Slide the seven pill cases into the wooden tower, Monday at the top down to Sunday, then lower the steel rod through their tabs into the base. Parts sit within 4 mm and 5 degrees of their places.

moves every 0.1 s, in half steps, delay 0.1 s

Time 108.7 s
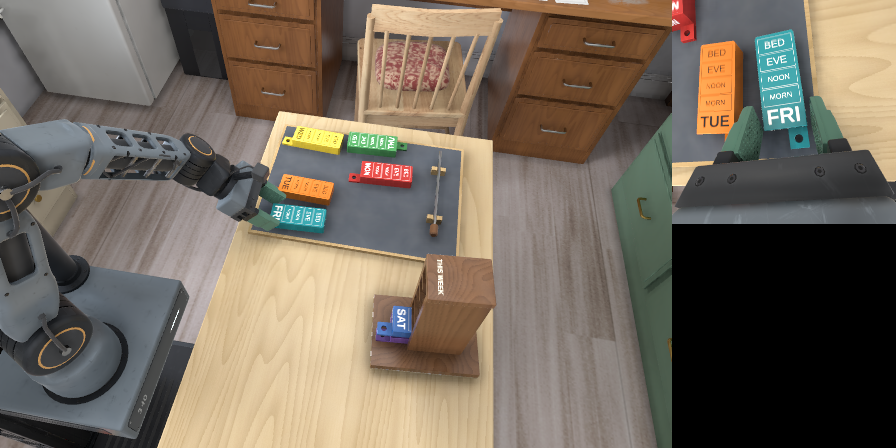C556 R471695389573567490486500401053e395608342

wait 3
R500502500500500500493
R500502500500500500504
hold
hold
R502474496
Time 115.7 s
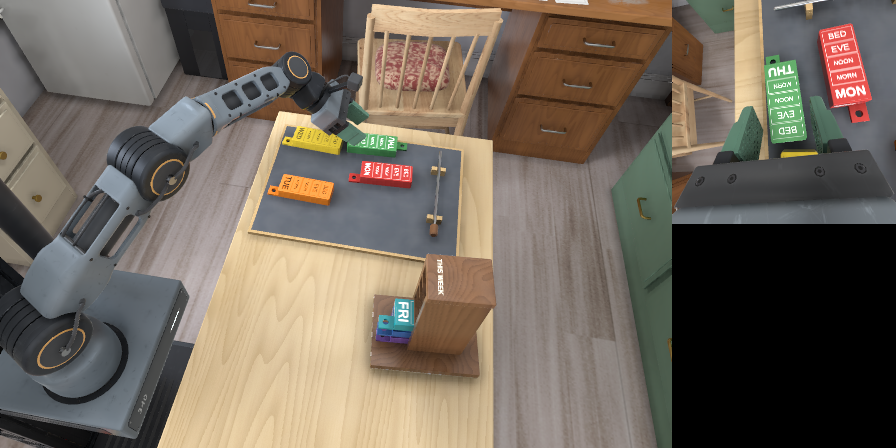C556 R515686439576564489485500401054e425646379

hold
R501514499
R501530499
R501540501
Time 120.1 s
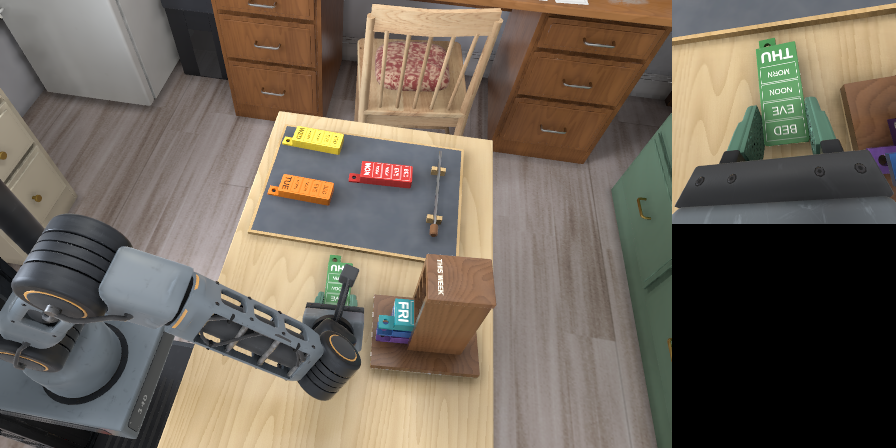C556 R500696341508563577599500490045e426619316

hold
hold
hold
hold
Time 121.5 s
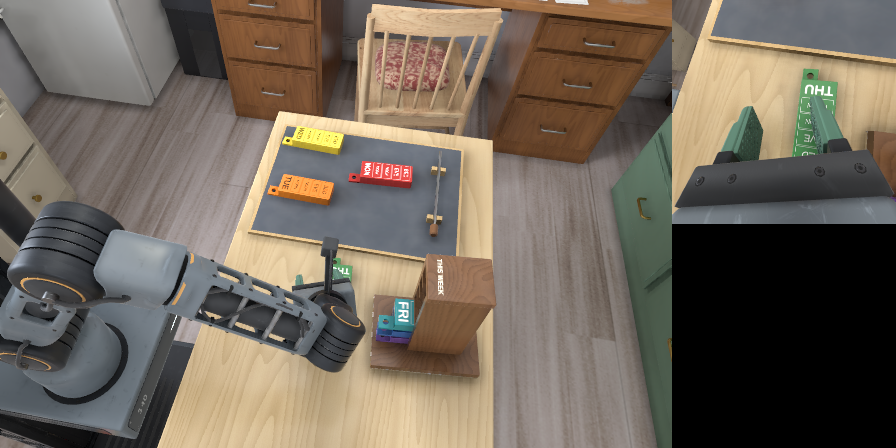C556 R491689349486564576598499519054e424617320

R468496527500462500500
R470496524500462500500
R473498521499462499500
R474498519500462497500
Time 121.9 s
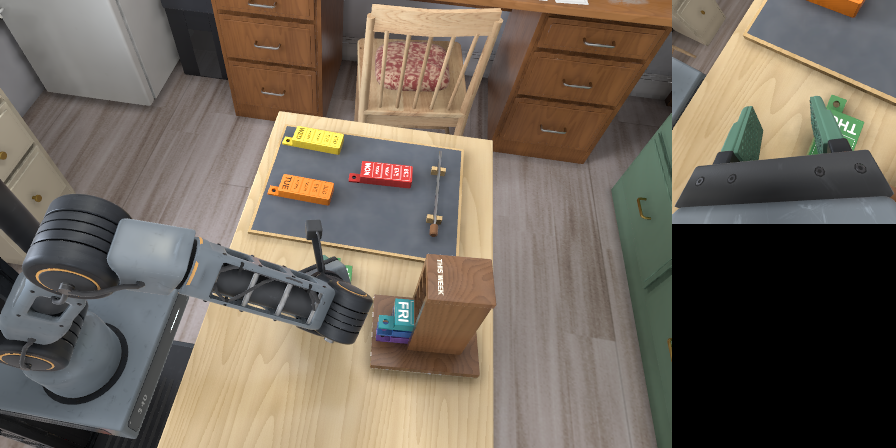C556 R484688355465564569589499546054e426618323

R475496517501462499500
R478498514500462500500
R482498513499462499500
R482498510500464497500
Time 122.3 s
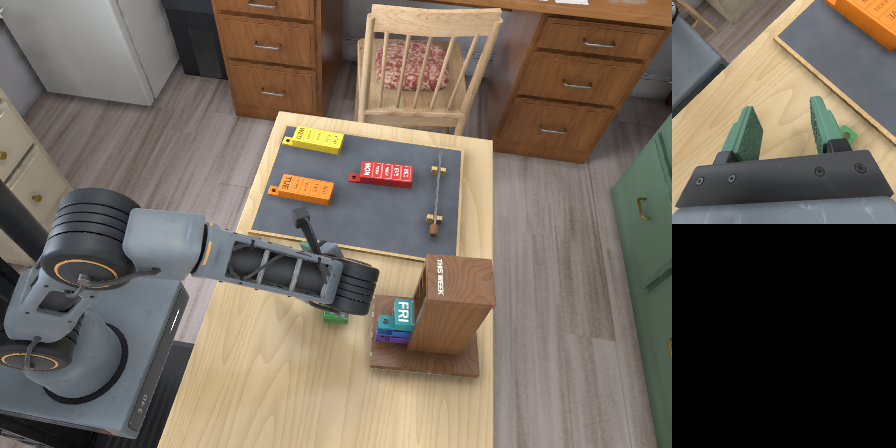C556 R479688358449565556572498569054e428620326

R484500509500464497500
R487500506500462497500
R490500504499462496500
R491500502499462496500
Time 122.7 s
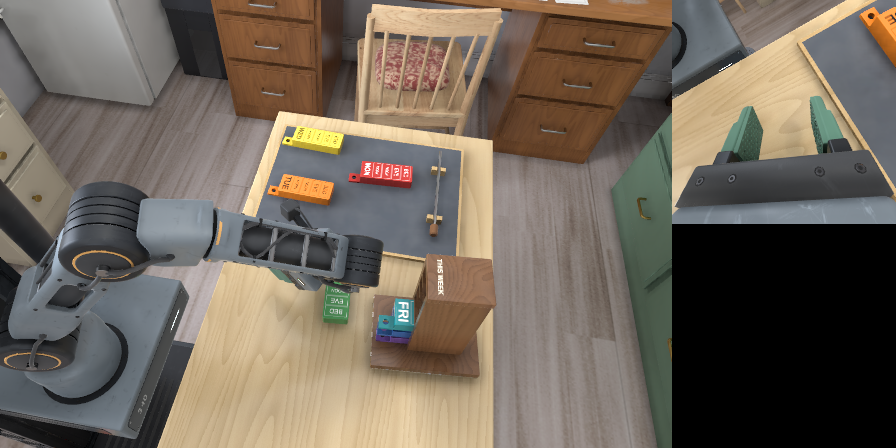C556 R476688360437566540550496586054e431622330

R494500500499462496500
R497502500499464496500
R499502499497464494500
R500502494499462493500
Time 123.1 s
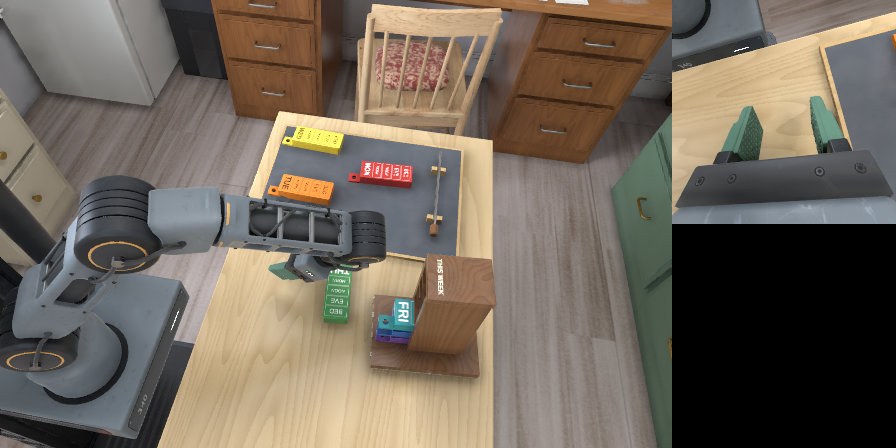C556 R475688360431569521525495597054e432624334

R502502493499462493500
R505504493498464491500
R507504493498464491500
R509502492498464491500
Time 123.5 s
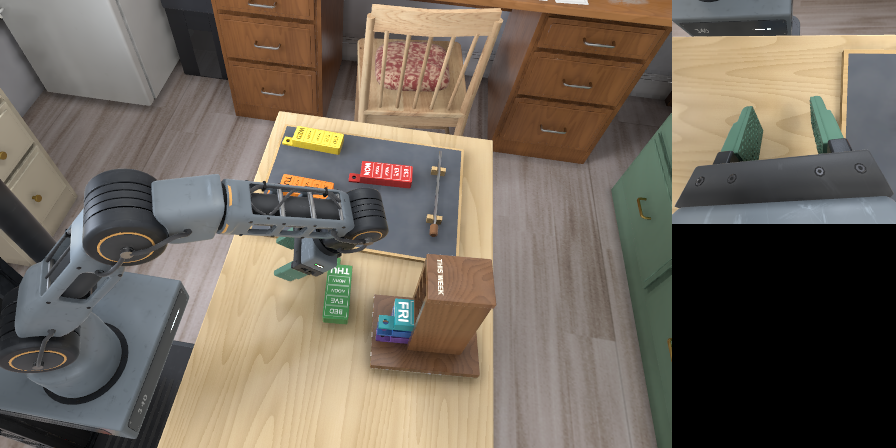C556 R476688359432573501497496600054e433625338

R510500493496464493500
R512500495497464494500
R513502496496462496500
R514502495496462496500
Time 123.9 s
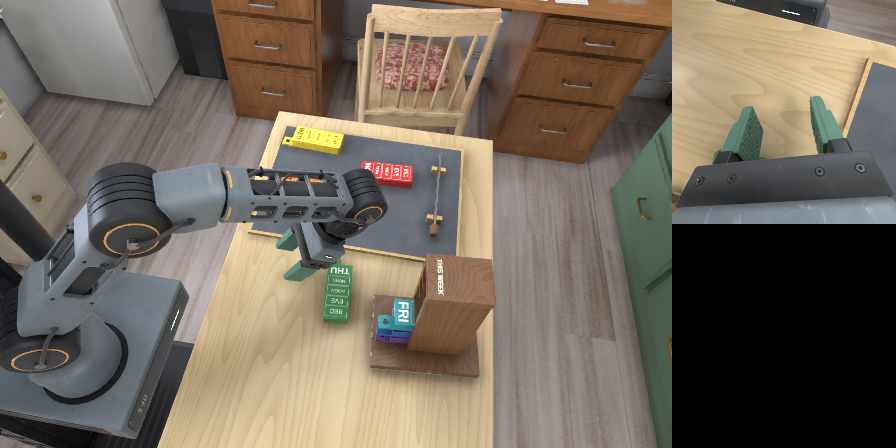C556 R478689357438576482471499596054e433626341

R514502495494462497500
R517502495493464498500
R517500498494464500500
R520498498493462501500
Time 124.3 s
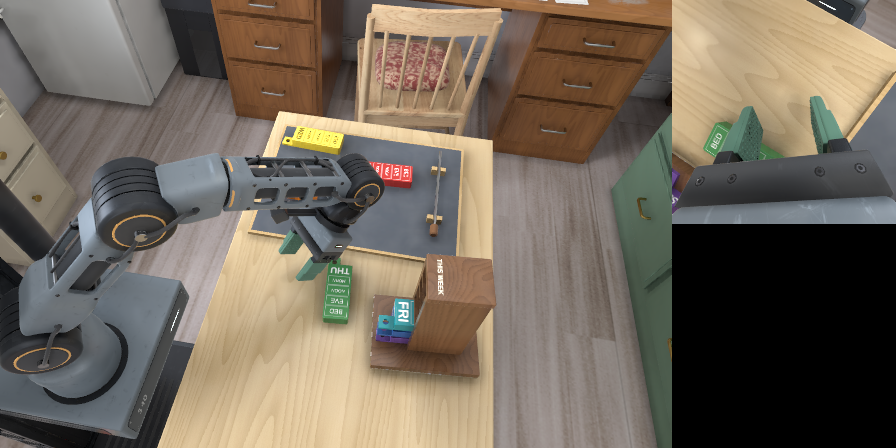C556 R482689357447576463445503584054e433627345

R521500497493462501500
R523500498493464504500
R523498498493464504500
R525498501493464507500
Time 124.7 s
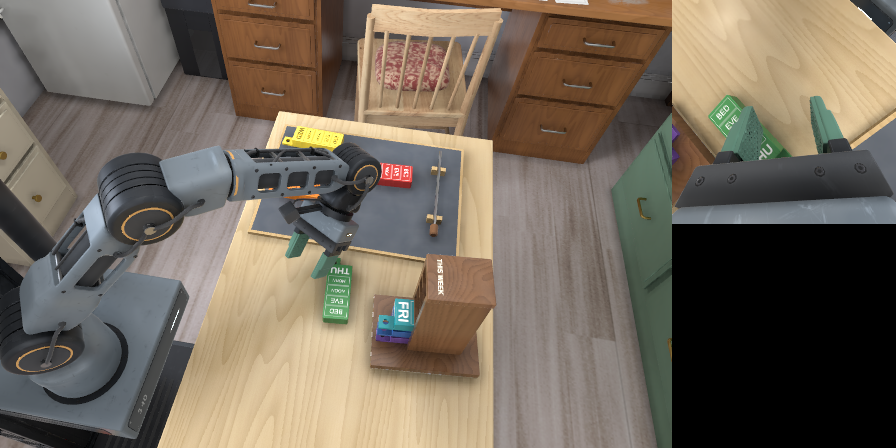C556 R486689356458573446425505566054e434629349

R528498501493464507500
R530500500493464507500
R531498502494462505500
R532498503494462505500
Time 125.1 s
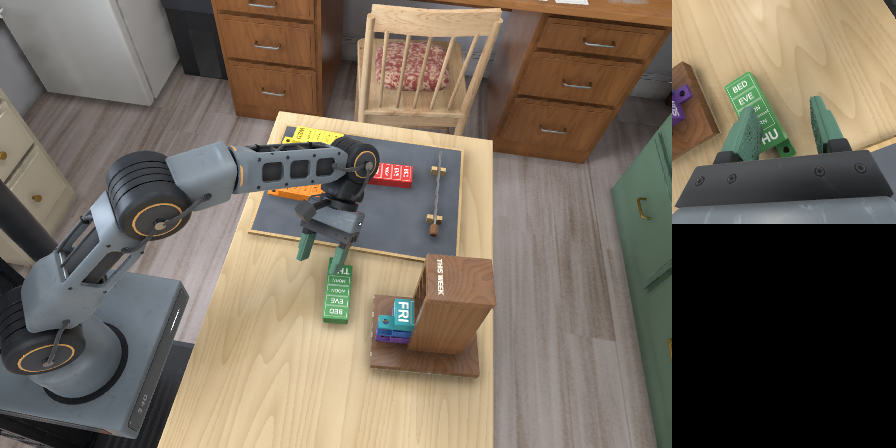C556 R493689356471568433410504543054e435632352

R534498504494464505500
R534500504497466506500
R530500503498470504500
R521498502497478503500
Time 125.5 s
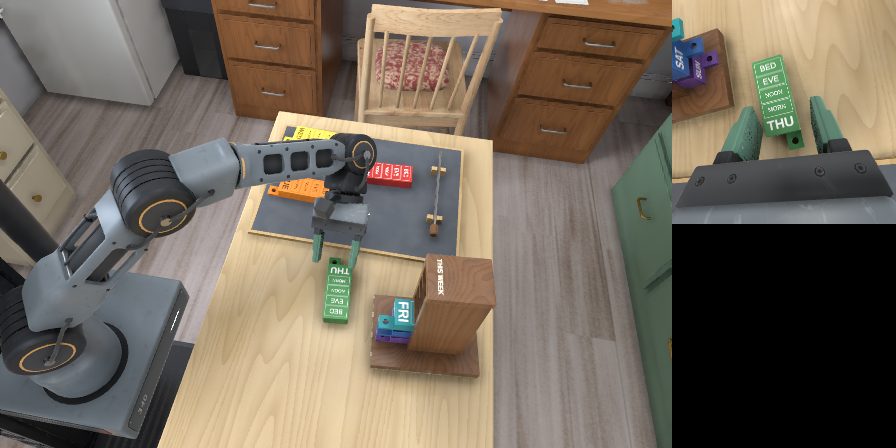C556 R500688357489565425401500515054e435634355

R510498502499488501500
R504500502
hold
hold
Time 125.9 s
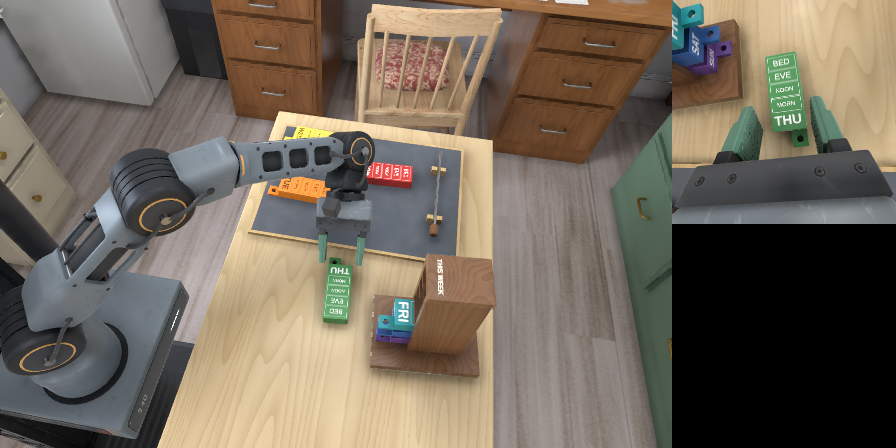C556 R502688357492564424400500510054e435634355

R497516500
R499534501
R499542501501500501500
R500538500501500501485
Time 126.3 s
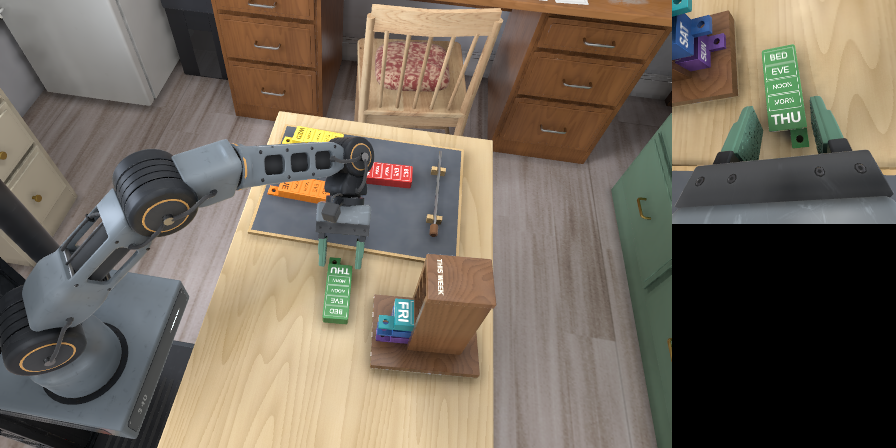C556 R502693358492564424400500510054e436635356

R500526500
R500514500
hold
hold
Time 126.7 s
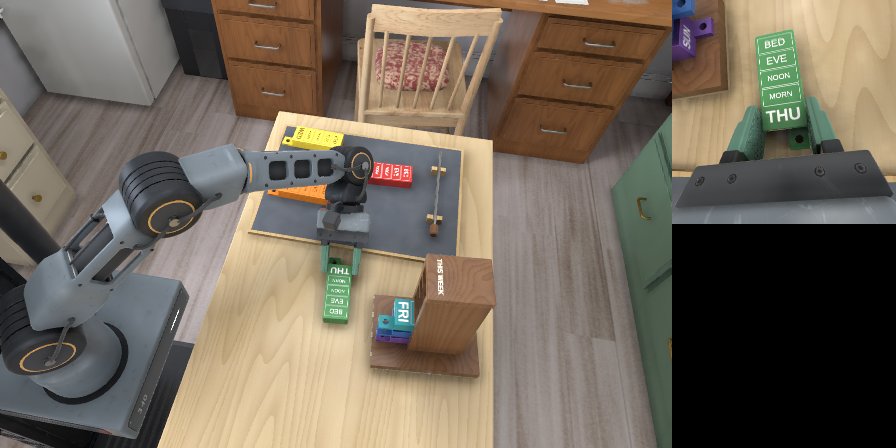C556 R502697358492565424401499510046e437637356

hold
R500500500500500500493
hold
R500500500500500500504
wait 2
R499472499
R496446496500496500500
R486448488501482499500
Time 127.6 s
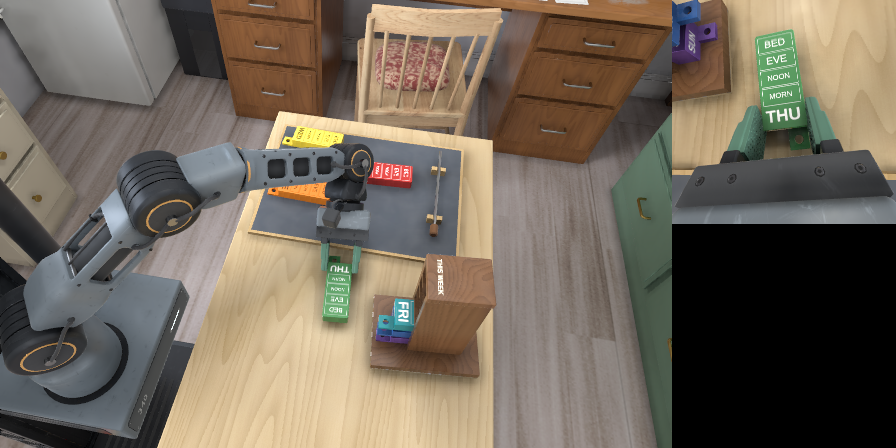C556 R502694357492565424400499510045e436636356

R477468480500468500500
R474476477499462499500
R477476478500462500500
R483474478500462500500
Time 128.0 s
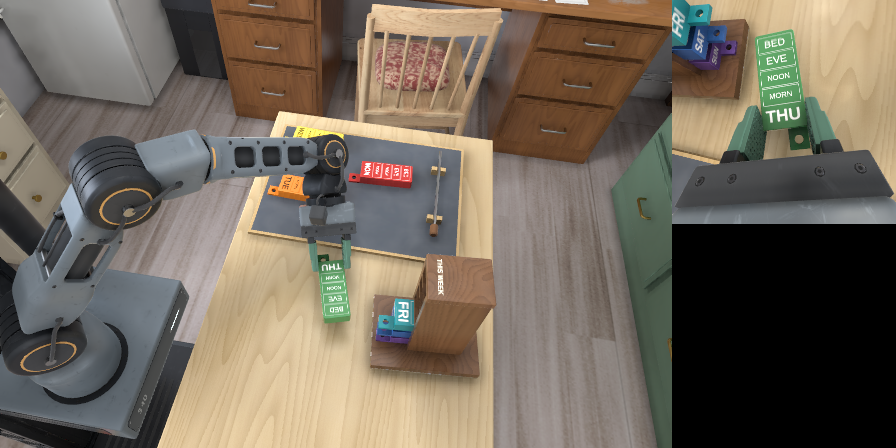C556 R497687353510565425401500487045e426624352

R488472478500462500500
R493472477500462500500
R497470476500462500500
R503466476500462500500
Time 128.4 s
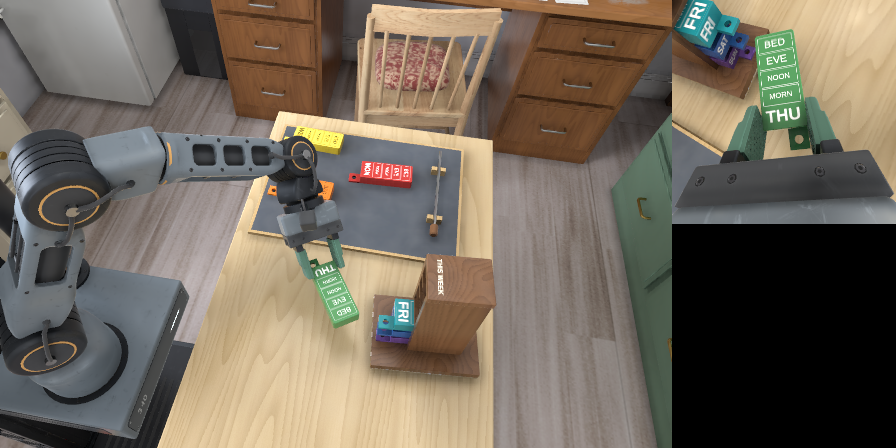C556 R495681348531565431409500459045e415615345

R507466478500462500500
R511466476500462500500
R513466475499460499500
R513468475499460499500
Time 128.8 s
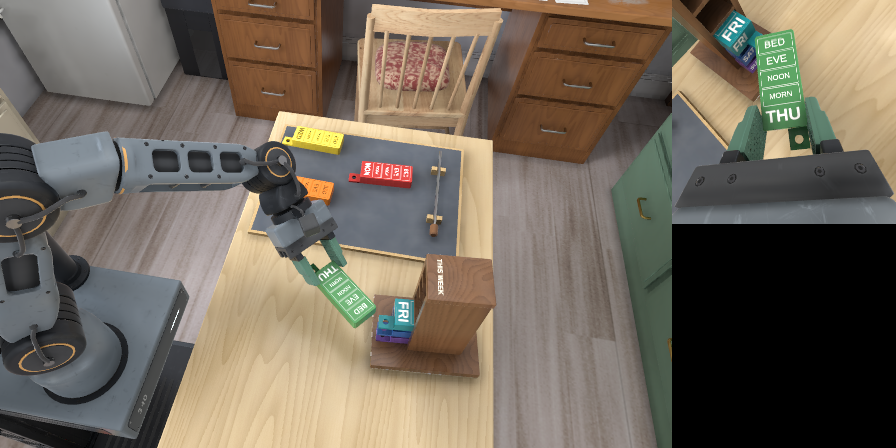C556 R496674343550565442424500435045e404609337

R514474477500462500500
R515480475500462500500
R515486475500462500500
R514490477500462500500
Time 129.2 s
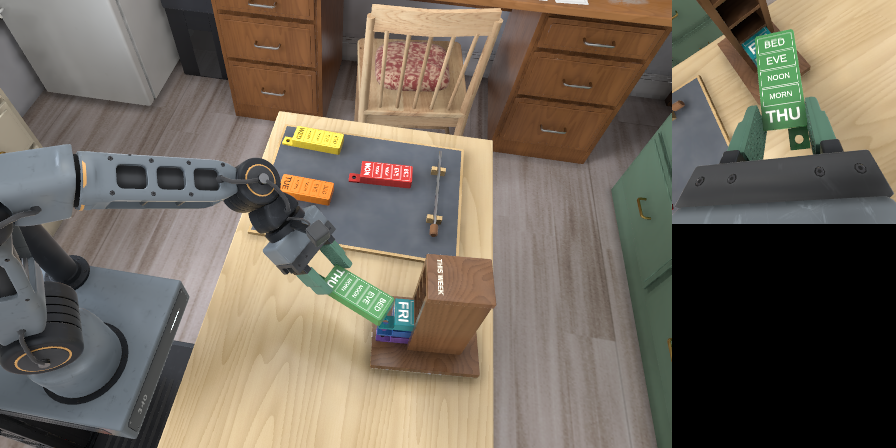C556 R499669338564565459446500416045e395606330

R515494478500462500500
R514500477500462500500
R514506477500462500500
R514510479500466500500
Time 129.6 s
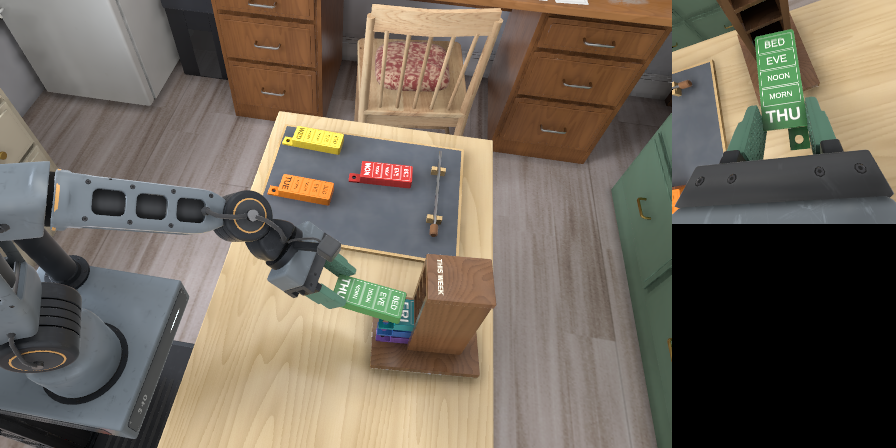C556 R502669333573565479472500404045e390605327

R512510484500472500500
R508508490500482500500
R503502494
hold
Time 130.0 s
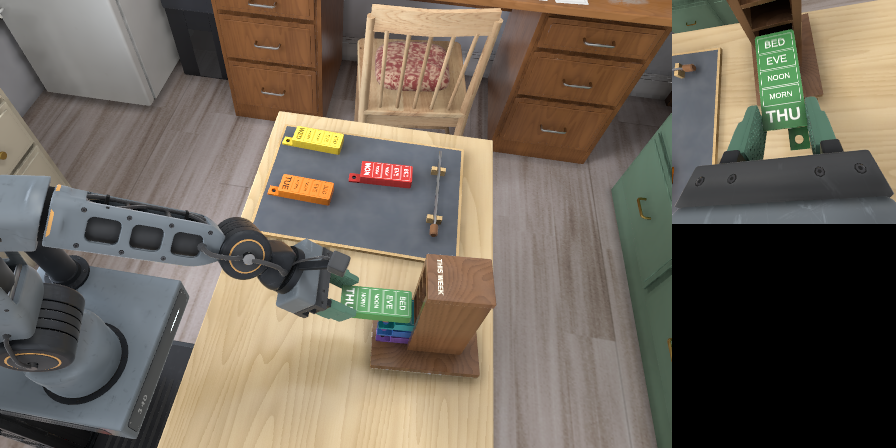C556 R505671330576565492489500401045e390605326

hold
hold
R503502500499500499500
R508504500
R514504501
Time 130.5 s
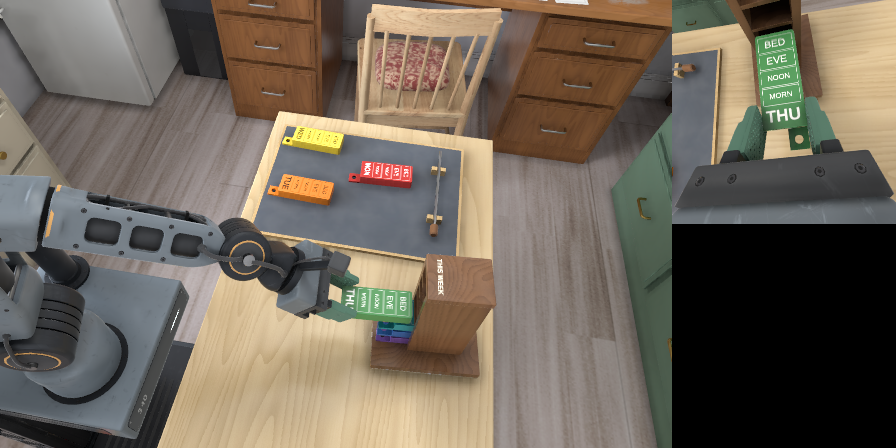C556 R505670330576565492489500401045e390605326

R520500498
R529500496
R541500495
R553500496
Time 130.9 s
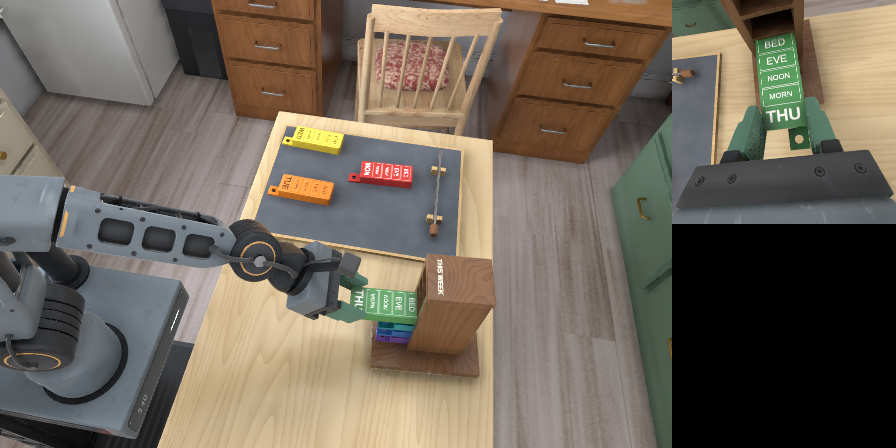C556 R509671330576564492489500401045e394606326

R560500494
R556500493
R547500492
R534500496
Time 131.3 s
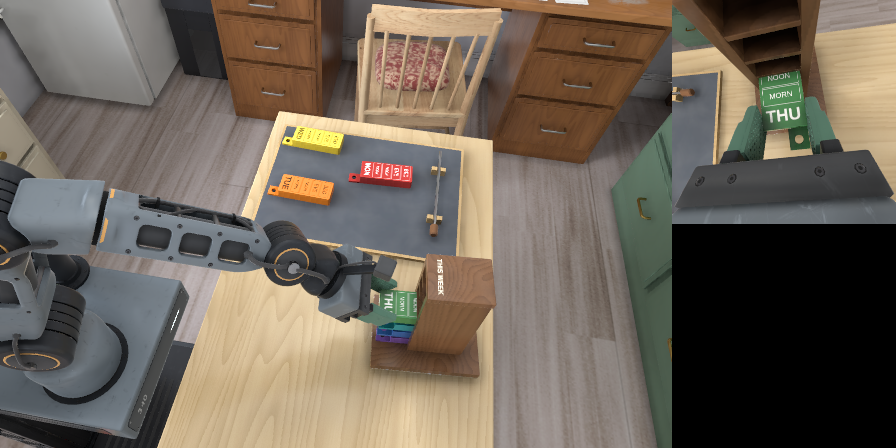C556 R521671329576565492489500401045e405608327

R524500497500500500510
R511500498500500500509
R504500499
hold
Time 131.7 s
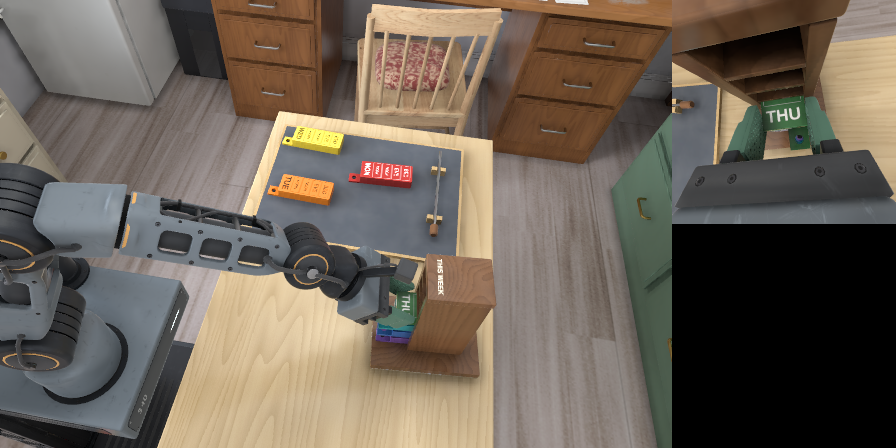C556 R526671328576565492490500401045e410610327

hold
hold
hold
hold
R481476503
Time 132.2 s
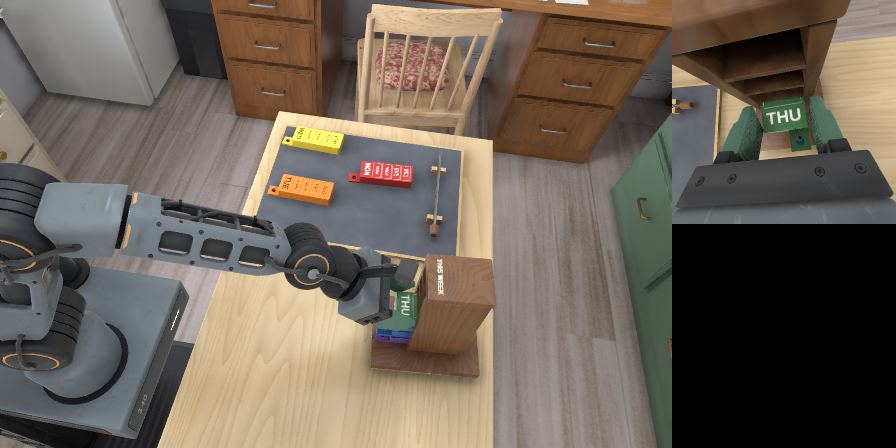C556 R527671328576564492489500401054e410610327

R461458514
R452468546500502500500
R456498580
R461516600500504503500
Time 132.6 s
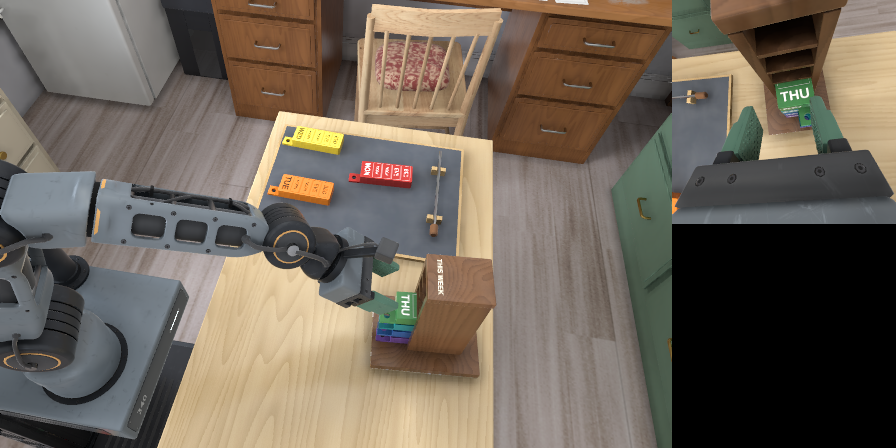C556 R519666335576564491489500401054e403607327

R461518603
R464520603500504500500
R464520603500504500500
R464520603501504501500
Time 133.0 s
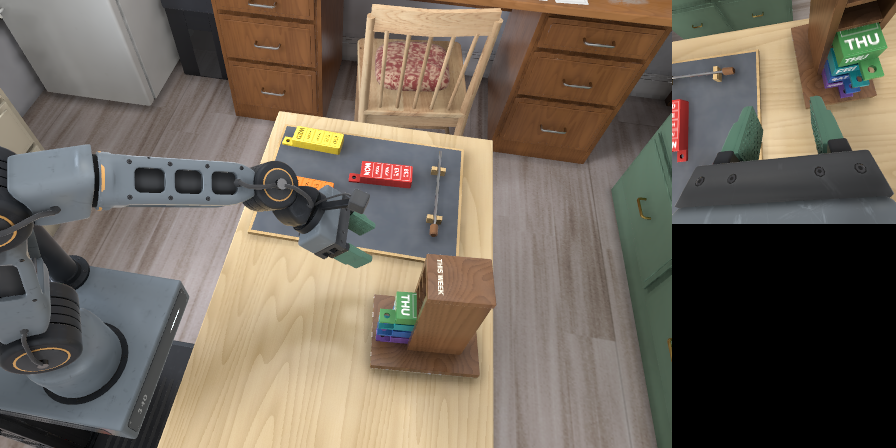C556 R511669357575565489486499401054e400607332

R464520603
R464520603501502501500
R464520603501504501500
R464522603
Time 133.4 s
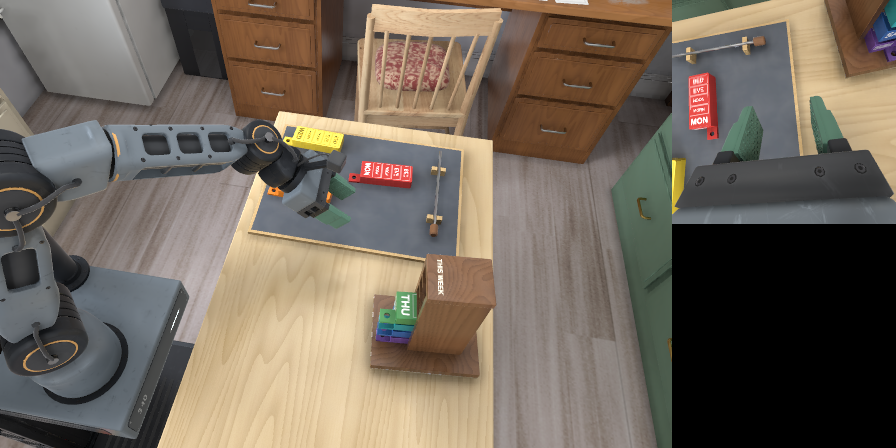C556 R503673379575565487483500401054e402609339

R464520603501502501500
R464520603501504501500
R464520603
R464520603500502500500
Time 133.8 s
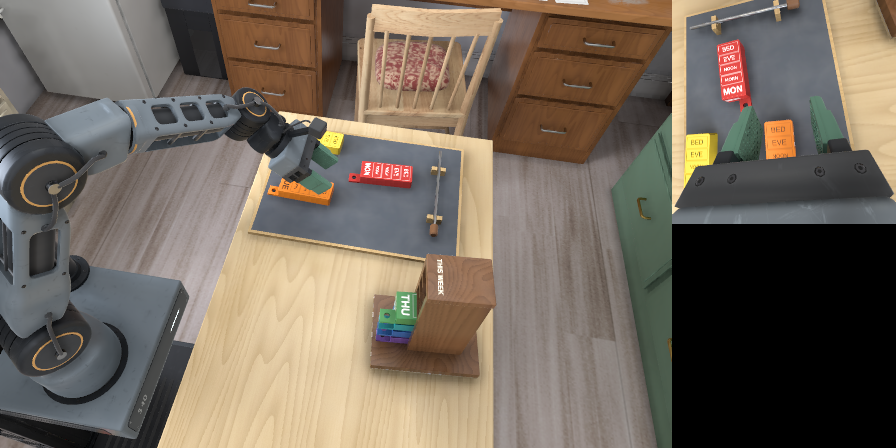C556 R496678401574566485480500402054e406612349

R462520602500504500500
R462520602501504501500
R464520603501502501500
R464520603501502501500
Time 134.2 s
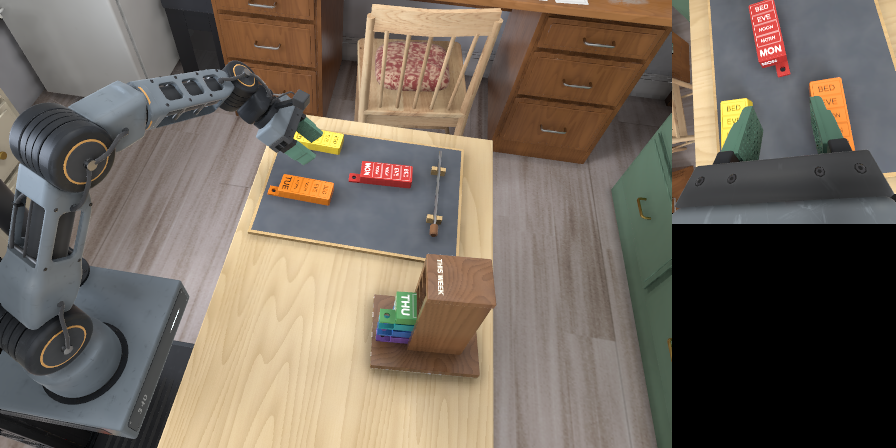C556 R488682423573567483478500403054e408620363

R465520599500504500500
R472516579
R480512556
R489506529501500501500
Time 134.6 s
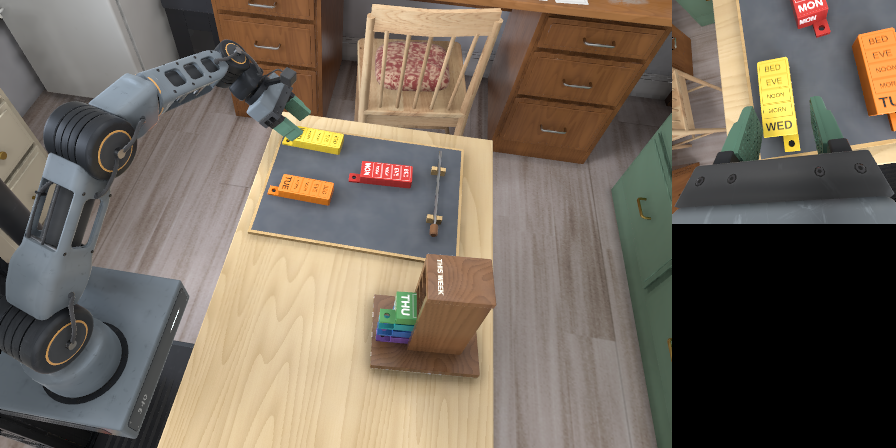C556 R482685442572567482475500403054e409631377

hold
hold
hold
hold
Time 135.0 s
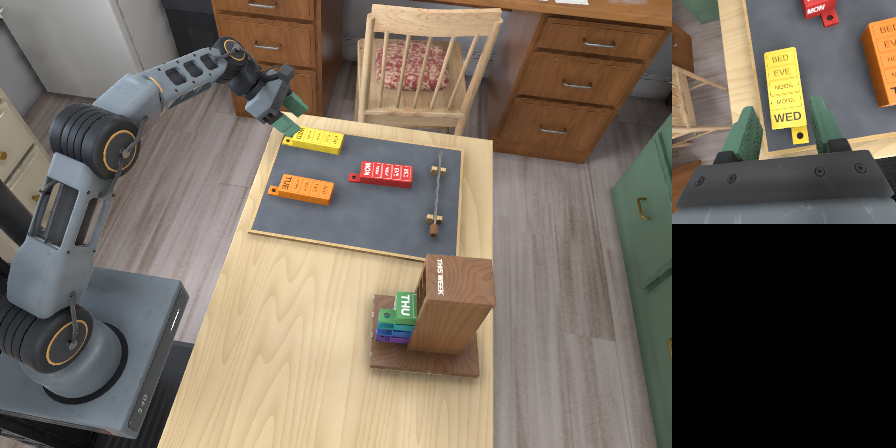C556 R481686444572567482476500403054e408634380

hold
R501516499
R500532497
R500542497
R499538499500500500485
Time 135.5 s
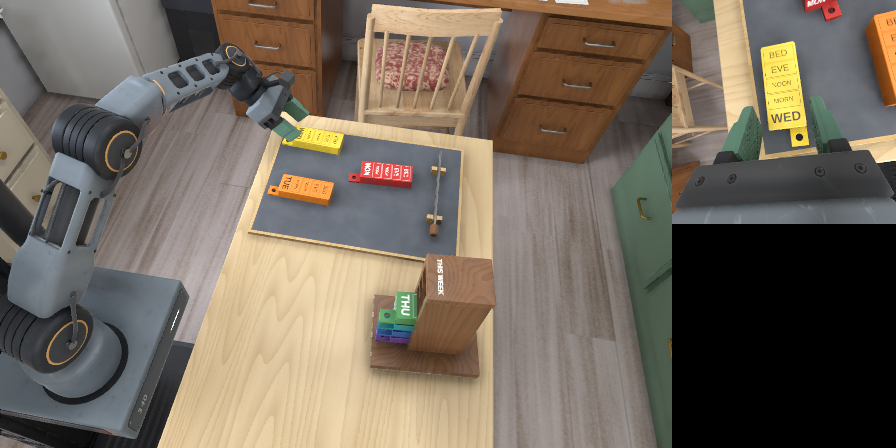C556 R481690444572567482475500403054e409635380

R500526500
R500514500
hold
hold
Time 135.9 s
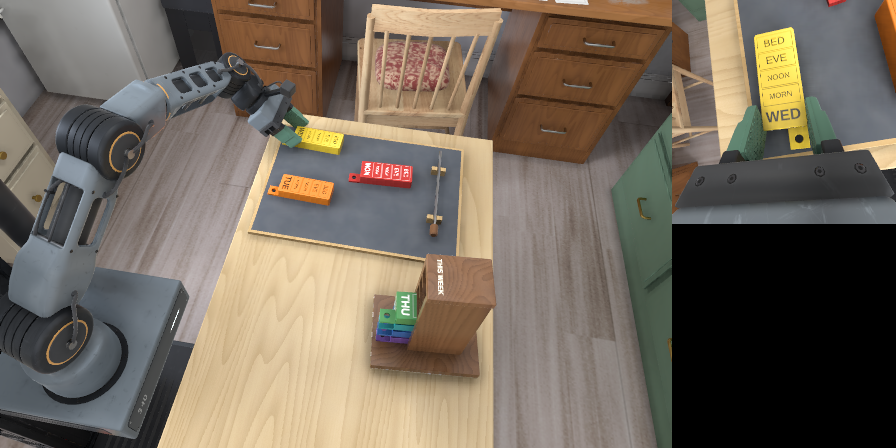C556 R481695444572567482475500403046e409636381

hold
R500500500500500500493
R500500500500500500504
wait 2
R500474497
R502450490
R511448458
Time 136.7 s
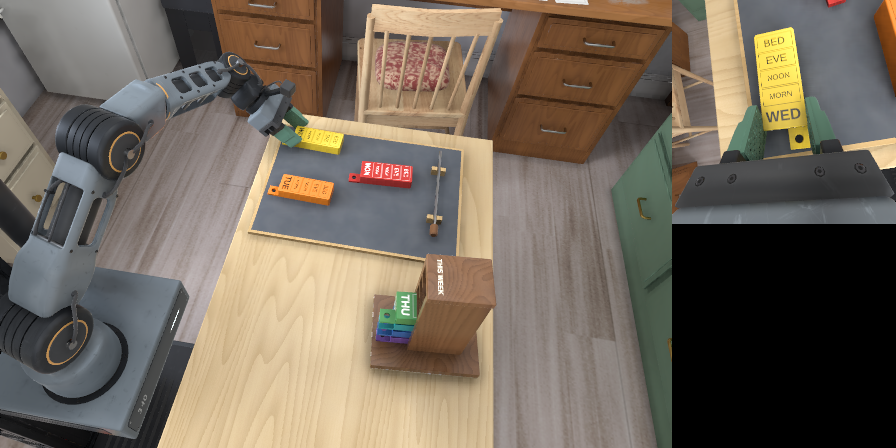C556 R481694444572567482476500403045e409635381

R518464424500498500500
R522470405500496500500
R520470400500496500500
R522470402
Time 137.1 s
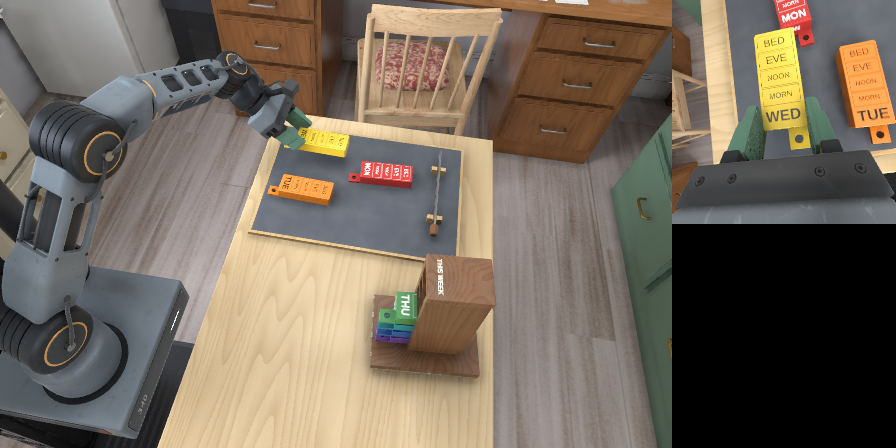C556 R484685430572567483477500403045e408624370

R522470402500498500500
R520468403499496501500
R520466403
R522464402500498500500
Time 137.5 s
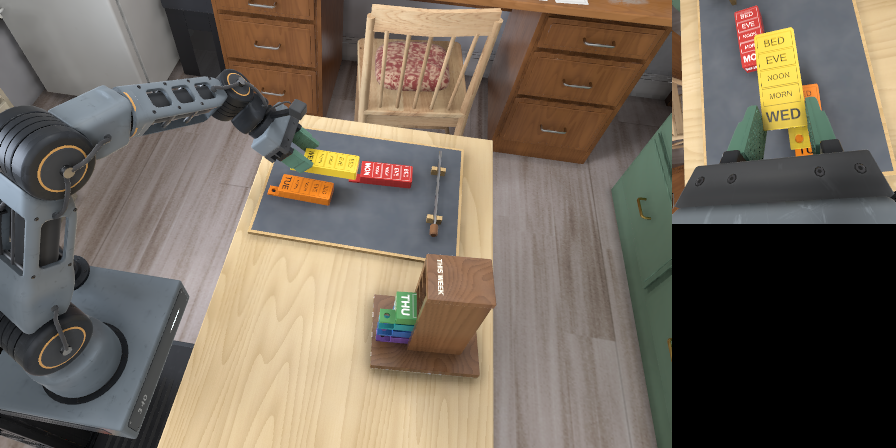C556 R488678409572567485480500402045e404614354

R522464402499498499500
R520462403499496499500
R522462405
R520464403500498500500
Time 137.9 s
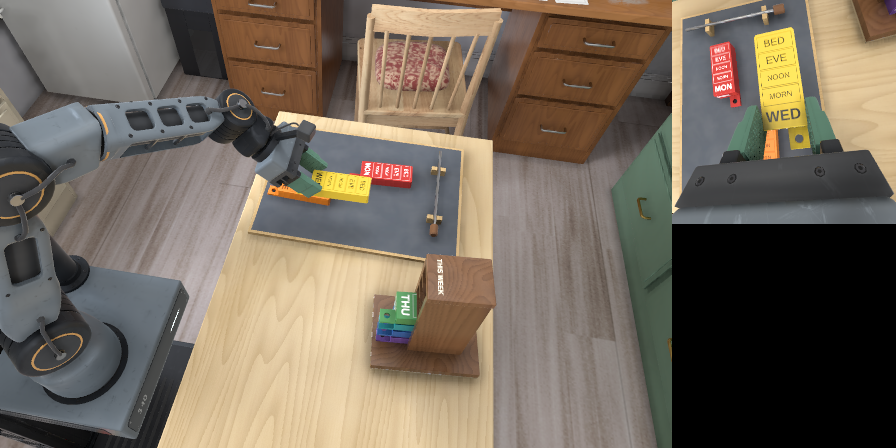C556 R492671389573567487483500402045e399608341

R522468402500498500500
R520474400500496500500
R522480399
R522484399499498499500
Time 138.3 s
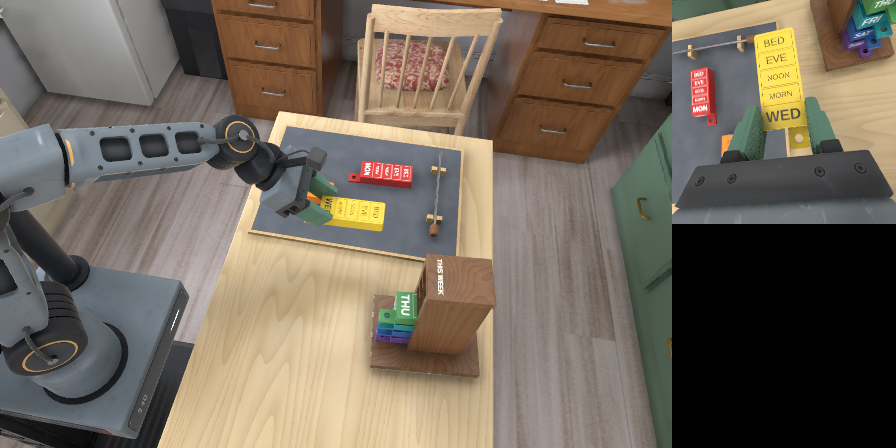C556 R497664368573567489485500401045e392605331

R522490399499496499500
R522496396500496500500
R522502399500498500500
R519506410500498500500
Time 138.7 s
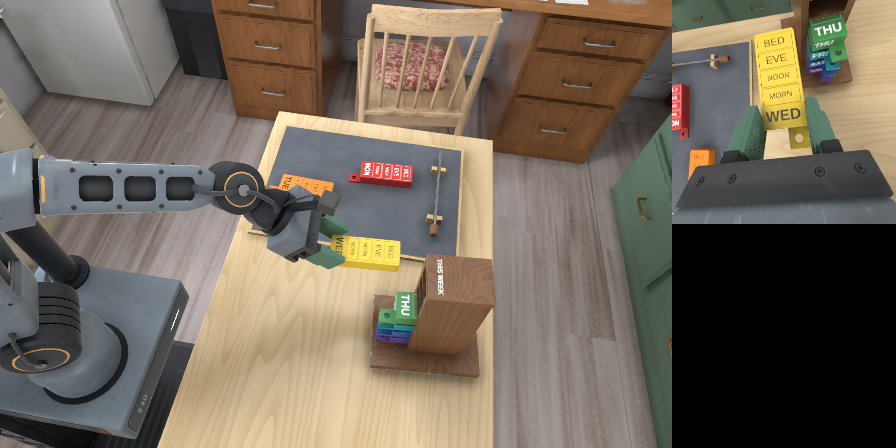C556 R501662346574567491488501401045e387605326

R515508430
R509506457497498500500
R505502482
R500500494500500500500
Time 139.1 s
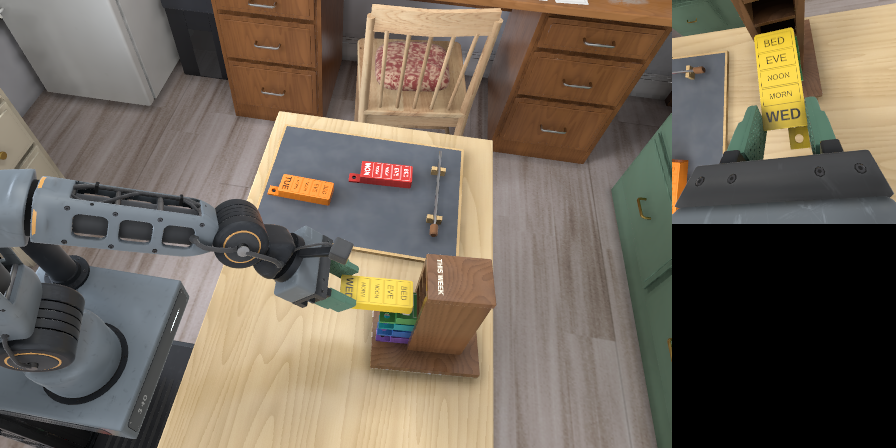C556 R504664331574567492490500401045e388605325

hold
hold
hold
R504500502
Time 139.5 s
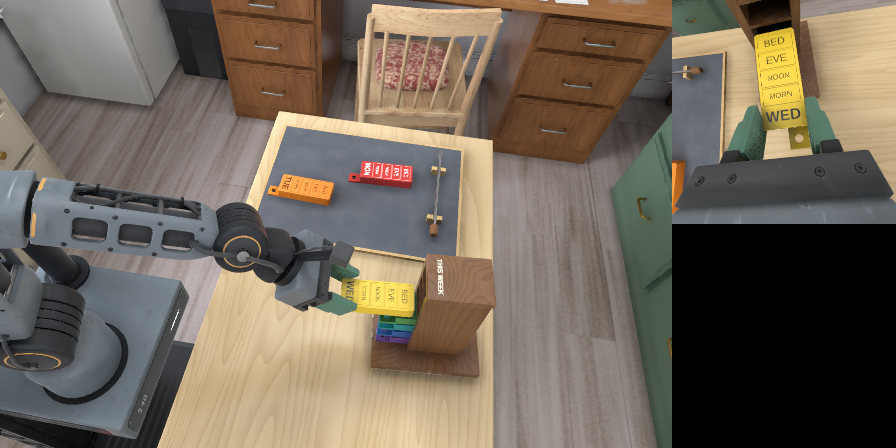C556 R504664330574567492490500401045e388605325

R510500502
R514502501
R520500498
R530500497
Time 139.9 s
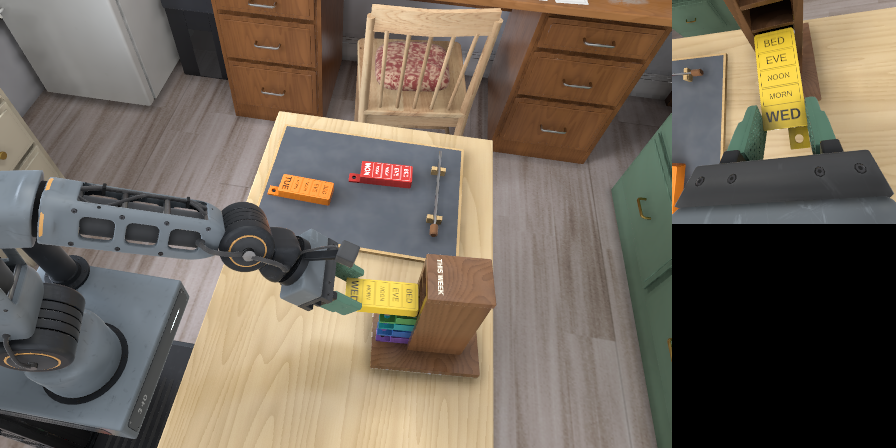C556 R507664330574567492490500401045e391605326

R540500496
R553500496499500499500
R560500494
R556500493
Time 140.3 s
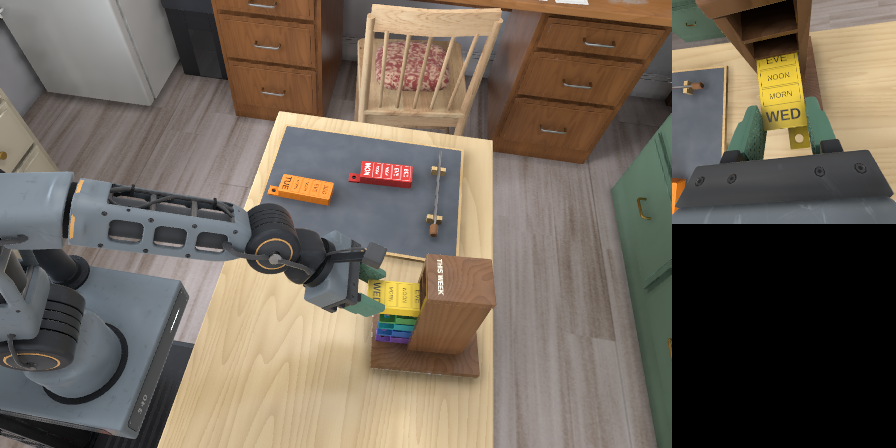C556 R516664329574567492490500401045e397606326

R546500494
R534500496
R526500498500500500510
R513500499500500500509
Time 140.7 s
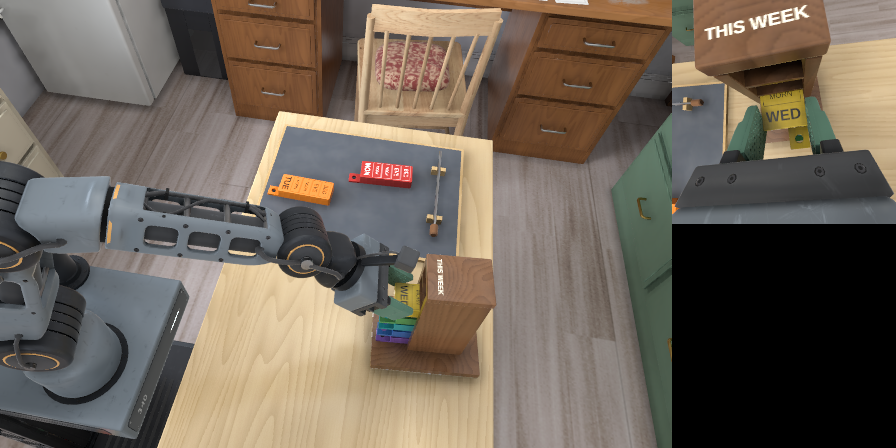C556 R525664328574567492490500401045e407609327

hold
hold
hold
hold
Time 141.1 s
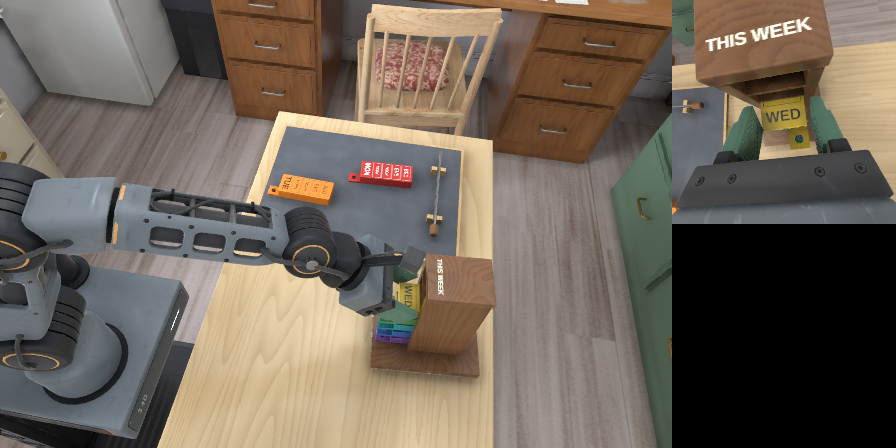C556 R526664328574567492490500401054e408609327

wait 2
R482478501
R463462509
R449474539
R446504568500502500500
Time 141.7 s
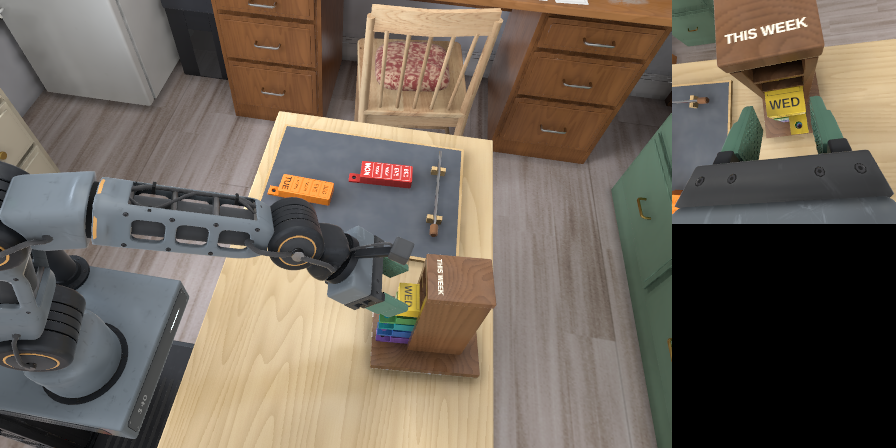C556 R521659330574566492490500401054e404608326

R446522584500504500500
R446528587500504500500
R448532588501504501500
R449534590501504501500
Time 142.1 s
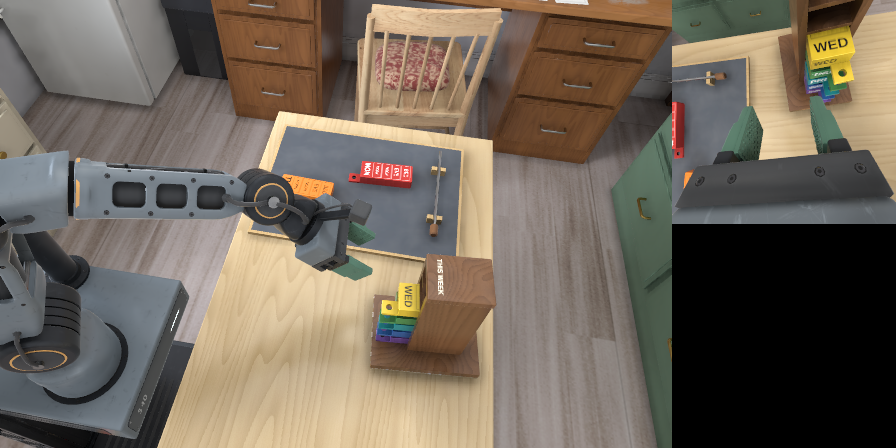C556 R510664348574566490487500401054e396606329

R450532588500504500500
R450534588500504500500
R448534588501504501500
R448534588501504501500
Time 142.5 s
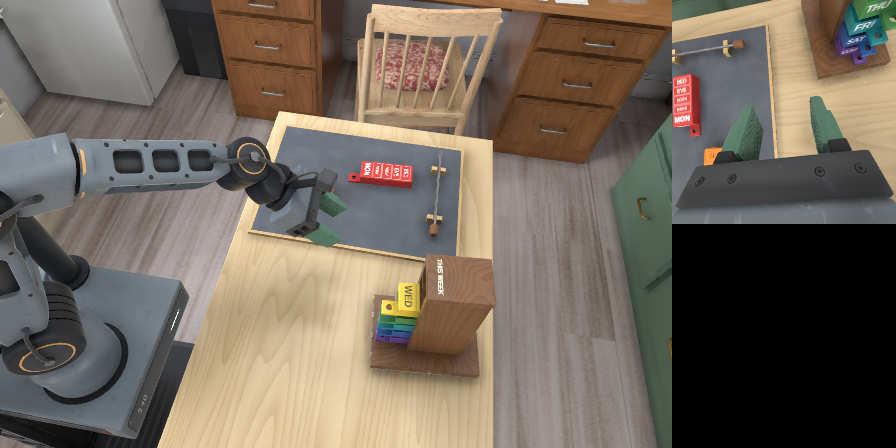C556 R499671366574566488484500401054e395606332

R448532588501504501500
R450532588500504500500
R450532588500504500500
R448534588501504501500
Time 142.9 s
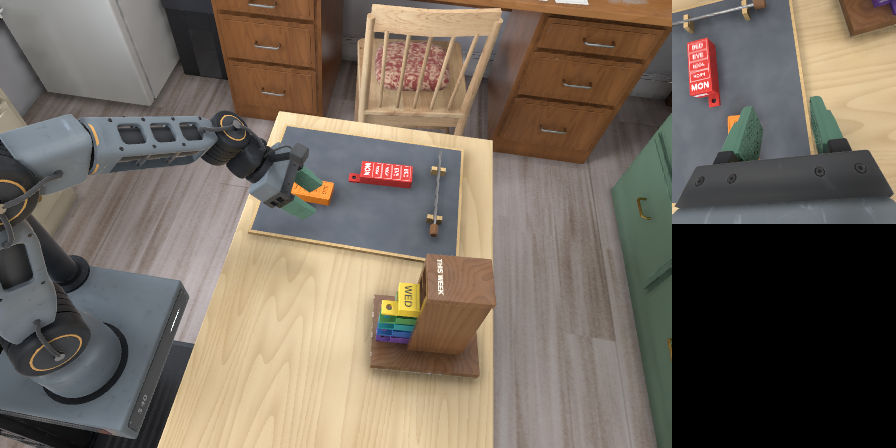C556 R488678385573566485481499402054e397607339

R448534588501504501500
R451532583
R461526567500502500500
R472518547500502500500
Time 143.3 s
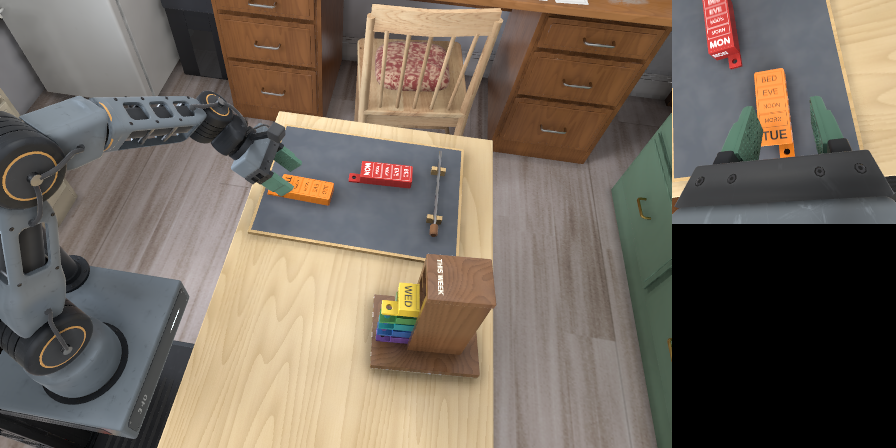C556 R477684404573567483478500402054e399611349

R485510525
hold
hold
hold
